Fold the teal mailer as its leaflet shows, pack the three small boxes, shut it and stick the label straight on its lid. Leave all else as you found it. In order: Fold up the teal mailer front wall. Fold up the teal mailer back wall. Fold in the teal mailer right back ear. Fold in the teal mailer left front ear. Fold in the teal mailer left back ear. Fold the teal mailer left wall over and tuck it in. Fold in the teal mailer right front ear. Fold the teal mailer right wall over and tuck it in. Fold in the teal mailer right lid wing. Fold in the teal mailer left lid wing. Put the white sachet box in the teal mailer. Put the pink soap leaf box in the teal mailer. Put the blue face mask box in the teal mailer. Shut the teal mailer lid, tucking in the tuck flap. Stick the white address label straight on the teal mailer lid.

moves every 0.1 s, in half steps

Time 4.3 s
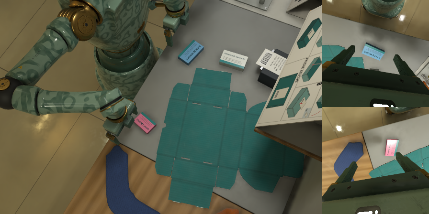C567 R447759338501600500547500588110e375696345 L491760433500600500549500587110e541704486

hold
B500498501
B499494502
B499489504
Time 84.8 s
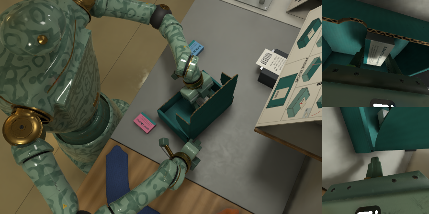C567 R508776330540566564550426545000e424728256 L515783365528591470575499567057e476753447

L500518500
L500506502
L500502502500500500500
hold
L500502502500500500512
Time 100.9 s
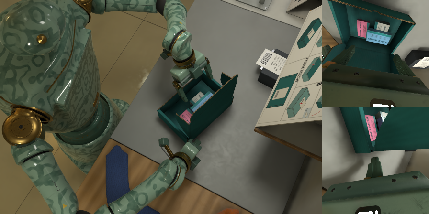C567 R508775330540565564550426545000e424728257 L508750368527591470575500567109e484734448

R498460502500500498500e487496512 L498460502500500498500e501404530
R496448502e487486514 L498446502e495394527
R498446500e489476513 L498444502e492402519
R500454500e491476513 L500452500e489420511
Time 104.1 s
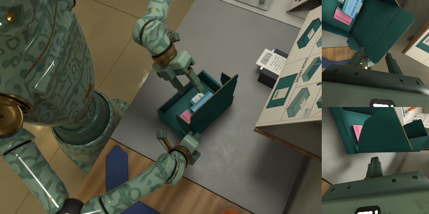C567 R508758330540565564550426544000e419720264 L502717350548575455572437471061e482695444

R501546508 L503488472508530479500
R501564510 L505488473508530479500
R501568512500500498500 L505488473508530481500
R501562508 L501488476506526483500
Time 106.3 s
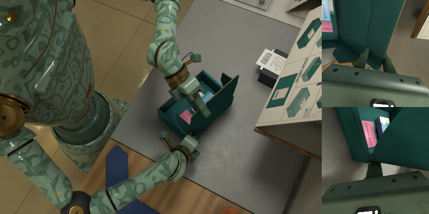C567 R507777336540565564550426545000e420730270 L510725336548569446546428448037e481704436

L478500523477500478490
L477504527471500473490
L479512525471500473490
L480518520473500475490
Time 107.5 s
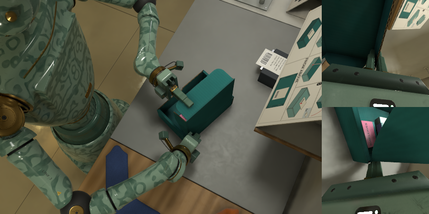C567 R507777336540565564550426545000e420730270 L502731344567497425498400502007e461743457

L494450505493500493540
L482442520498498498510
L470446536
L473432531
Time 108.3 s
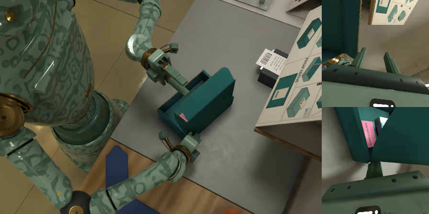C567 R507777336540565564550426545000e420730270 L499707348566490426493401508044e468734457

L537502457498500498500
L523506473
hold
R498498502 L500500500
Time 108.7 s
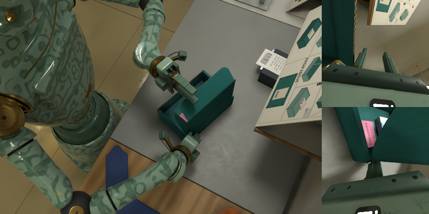C567 R507777336540565564550426545000e420730270 L505707342566488426492401509044e469734452

hold
L496502502498500498500
R500500502 L487514512491502493500
R500498504 L476528523484502486500
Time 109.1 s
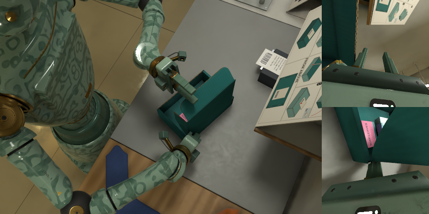C567 R507777336540565564550426545000e420730270 L504708342566485426490401511044e467736453

R500498504498502500500 L471536529484500486500
L471538529489500489500
L476540523493500493500
L480542518495500494500
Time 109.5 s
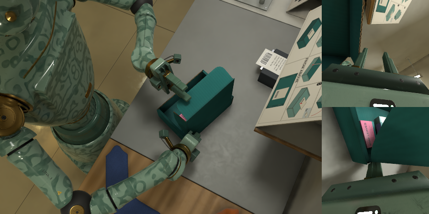C567 R507777336540566563550426545000e420730270 L499716348564473428482404520044e457746458

L485546514500500498500
L491548509502502504500
L495536507509500509500
L496522504514500513500
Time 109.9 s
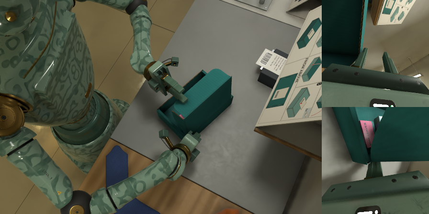C567 R507777336540566563550426545000e420730270 L497724351564476427484403518044e453749462

L496514504516500514500e521474512
L496514504518500514500e525472511
L497514506520500518500e525472511
L495512509522500520500e525470509
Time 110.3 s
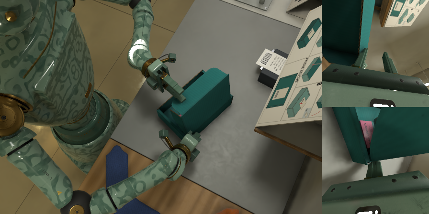C567 R507777336540566563550426545000e420730270 L496727351566492425495400506043e457744464

L493516513522500520500e525468509
L491518513523498522500e523468507
L492520515525498521500e521472504
L489522513525500521500e520472502
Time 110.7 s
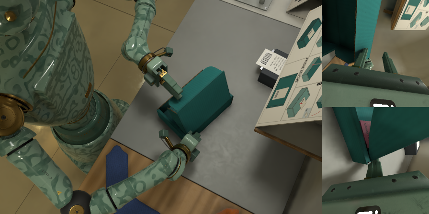C567 R507776336540566563550426545000e420730270 L493730354565514426509401489043e462738465

L491524513525500521500
L493524511524500519500
L493526511524500519500
L493528509523500522500
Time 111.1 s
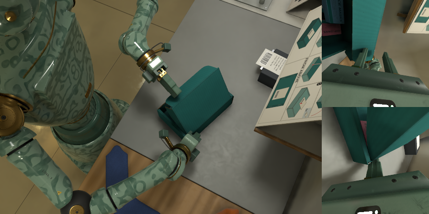C567 R507777336540566563550426545000e420730270 L491735357561536430523407472043e466733465

L497528506523500522500
L498528504522500520500
L498528502522498520500
L498530502522498520500
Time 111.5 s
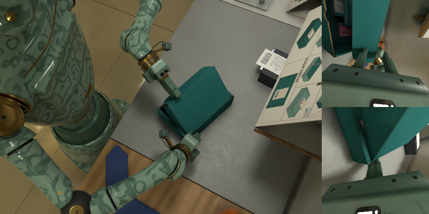C567 R507777336540566563550426545000e420730270 L490741358555556437536417458044e470728462

L498532502522500520500
L498536502520500520500
L500552500520498520500
L502564498520498520500
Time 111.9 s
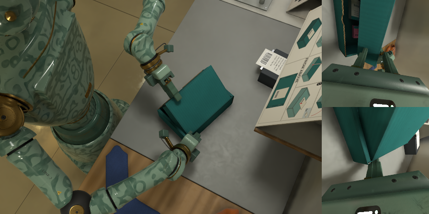C567 R507776336540566563550426545000e420730270 L489749359546572448547431446044e472726458

R498500502 L502558498520500518500
L502542498518500516500
L502532500516500514497
L498526502513500511500
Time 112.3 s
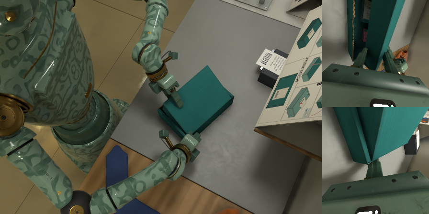C567 R507777336540566563550426545000e420730270 L489759359536583458555445437045e474725453

L496522504511500511500
L495520507511498511500
L493518507513498511500
L493516509515500512496
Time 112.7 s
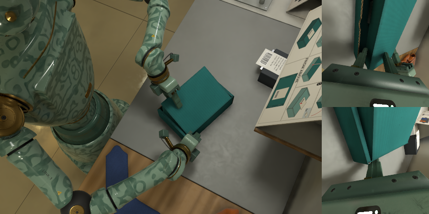C567 R507777336540566563550426545000e420730270 L488763361530589466559455433045e474724451

L493512509518500514509
L491512509520500518515
L491514507522500520500
L491518509522500518512
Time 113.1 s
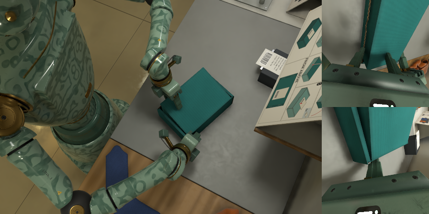C567 R507777336540566563550426545000e420730270 L486765362518596479563472428058e477720446

L491522509518498514500
L493520507511498511500
L496520504504500504500
L500518500498502496500
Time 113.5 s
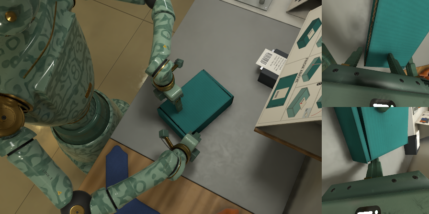C567 R507777336540566563551426545000e420730270 L485769364511599487565483426071e477720443

L500516500491500493500
L500514500491500493500
L500508500495500494500
L500504500498500498500
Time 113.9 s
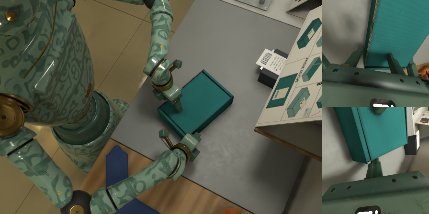C567 R507777336540566563550426545000e420730270 L485772364516597482564476427071e475723445

hold
hold
R492474485498504496500 L491470513500500500506
R483446474495510494500 L487444526500500498500
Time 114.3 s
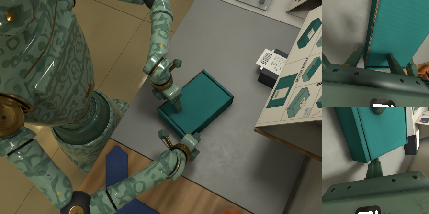C567 R507775335541566563550426545000e419729269 L485771365516597481564476427070e476722447

R473424491491516491500 L497444530491498491500
R466420520489518489500 L514462533482498484460
R473436541489516491500 L530480535477498478460
R481460546491512493500 L538492532475498475460
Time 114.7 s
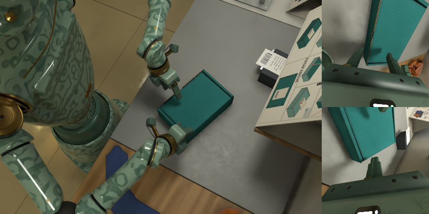C567 R502761336552567553550426544000e416722262 L486762370524593473562464430066e474720459

R491482531 L542498529473498473478
R497494510500502498500 L542498529473496473500
R498498502 L542498531473496473500
L542498531473498473500
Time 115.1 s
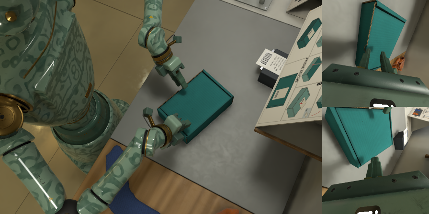C567 R500757341556567549550426544000e417722263 L496761377544578455553437443028e466726474

L542498531473498473500
L542498529473496473500
L542498529473496471500
L542498529473498471500
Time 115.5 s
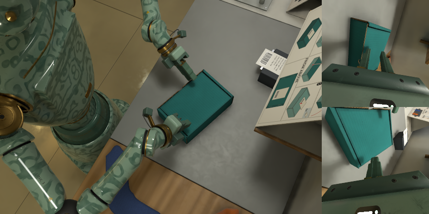C567 R500757341556567549550426544000e417722263 L505761384558557442540418459028e456729485

L542498531473498473500
L544498531473496475500
L554498536477496478500
L569498544484494484500
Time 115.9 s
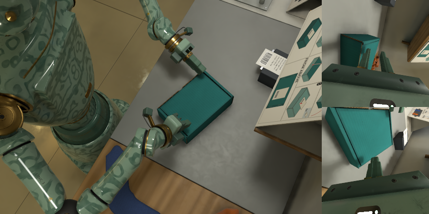C567 R500757341556567549550426544000e417722263 L516761391568535435525406476028e447733491

L582498551491492489500
L593500554495490493500
L597500555497490494500
L597498557498490496500
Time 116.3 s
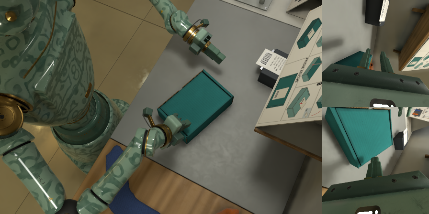C567 R500757341556567549550426544000e417722263 L532761400573527438520404482028e448733490

L595498558498490496500
L593498556496490496500
L580498545498492496500
L560498535498494496500
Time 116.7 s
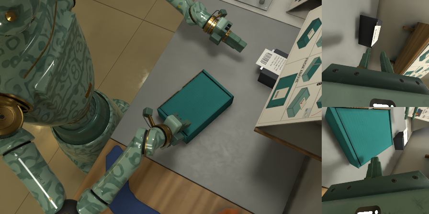C567 R500757341556567549550426544000e417722263 L554761413578523442519403486028e454731486

L533498520
L511498507500498500500
hold
hold
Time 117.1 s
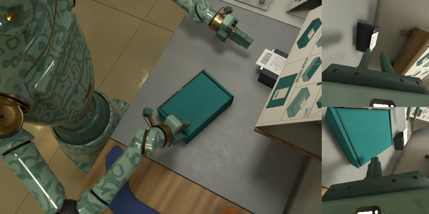C567 R500757341556567549550426544000e417722263 L559760415579522443518403487028e456730484

L498500500
hold
R498500502
R498502502
hold
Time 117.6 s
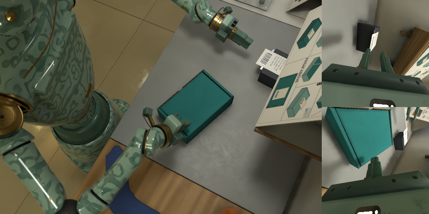C567 R500758341556567549550426544000e417723263 L559760415579522443518403487028e456730484

hold
hold
L511512489495500491497
L524530479488502483500
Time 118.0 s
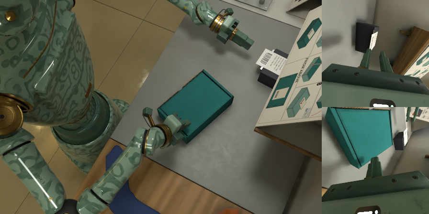C567 R500758341556567549550426544000e417723263 L561762414580518442514402489025e456733482

L535540474486500483500
L545534467488500485500
L542522465493500489500
L535510470
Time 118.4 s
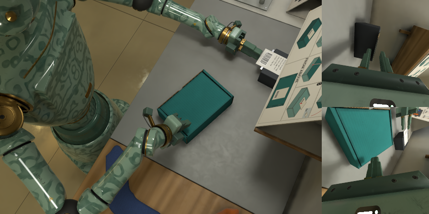C567 R500758341556567549550426544000e417723263 L570768408581506441504400496025e459743463

L520502484
R498498500
L500500500
L500500500500500500475
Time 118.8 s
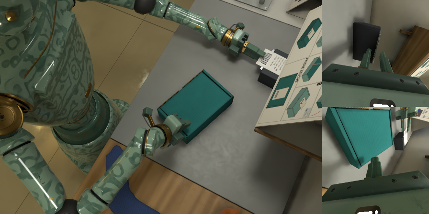C567 R500758341556567549550426544000e417723263 L572768406581506441504400496025e461742458

hold
hold
hold
hold
hold
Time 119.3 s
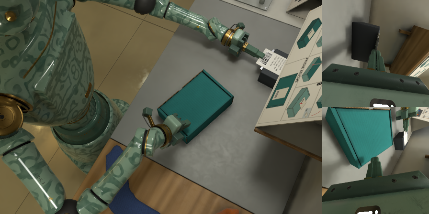C567 R500758341556567549550426544000e417723263 L572767406581504441504400498000e461742457

L492504503
L487500510
L468482524
L454458535
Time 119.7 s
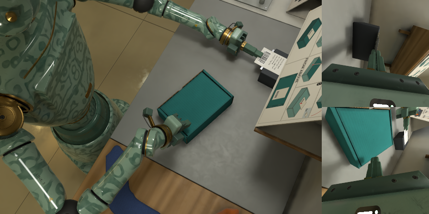C567 R500758341556567549550426544000e417723263 L569766408581505441504400497000e458743463

L447432532500500500500
L442422517
L426440486500504498500
L413466458500510498500
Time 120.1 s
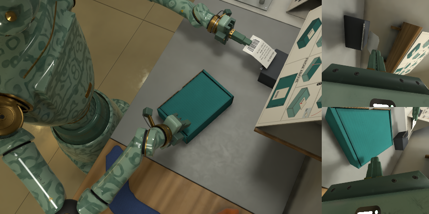C567 R500758341556567549550426544000e417723263 L555753411580506441504400496000e449741481

L407484442500512500500
L406492436500512500500
L406496434498510500500
L406496434498510500500
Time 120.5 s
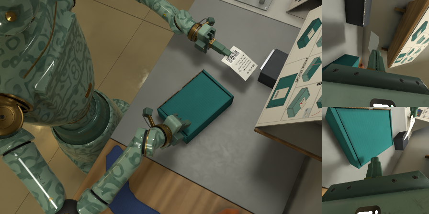C567 R500758341556567549550426544000e417723263 L536751399576506435504400496000e441745484

L406496434500512500500
L406496434500512500500
L406496434500512500500
L406496436500510500500
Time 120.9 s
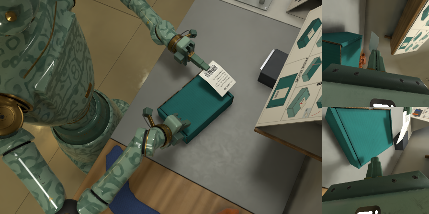C567 R500758341556567549550426544000e417723263 L516751385570506429504400495000e435749483

L406498436500510500500
L412502438500510500500
L446522450502508502500
L482540466
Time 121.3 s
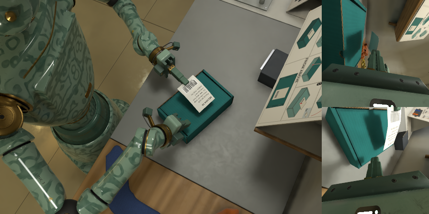C567 R500758341556567549550426544000e417723263 L499752373566508425505400494000e430755478

L500532484502502502500
hold
hold
hold
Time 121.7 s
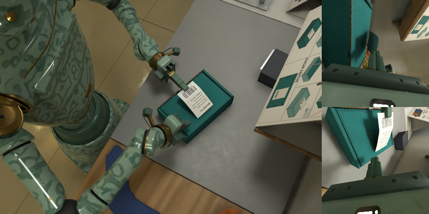C567 R500758341556567549550426544000e417723263 L499757371565509425505400493000e429757476

R519504524496500502500 L500520498502500504500
R540512552495500507500 L502538498507500505500
R554518570493500509500 L502540500509500507500
R556524570493500507500 L500530502509500507500
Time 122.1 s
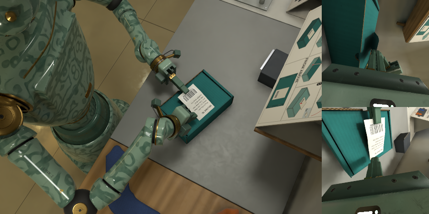C567 R507760350553571547553429546000e427724272 L500763371565514425509401489000e430757475

R547532557493500507500 L496516502507500505500
R531540539493502505500
R514534519496502502500
R505526506
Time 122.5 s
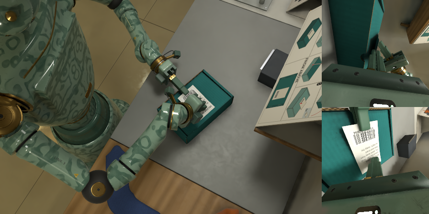C567 R514767360550575544556433549000e435726284 L499765371565518426511402486000e431756476

R500516500
R500514500
R500514500
hold
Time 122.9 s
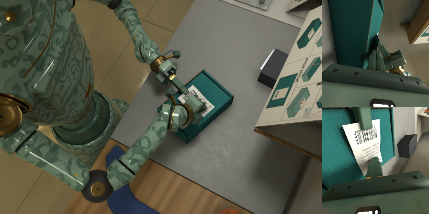C567 R514769360551574544556433549000e434727284 L499765371565518426511402486000e431756476

hold
R500512500 L500498500500502500514
R500508500 L500496500
R500494500
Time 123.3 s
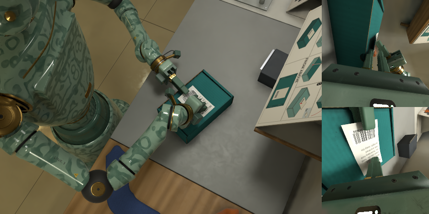C567 R514769360551574544556433549000e434727284 L499765371564518425511402486014e431756476

R496478502e507482495
R479474525
R461484543
R466510538 L498496500
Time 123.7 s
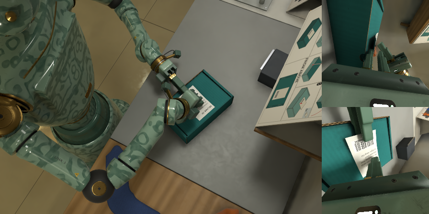C567 R510765364550574544556433549000e435726284 L499764371564518425511402486014e431755477

R484528518 L500494500
R494528505 L500494500
R498516500 L498494500
L496494502
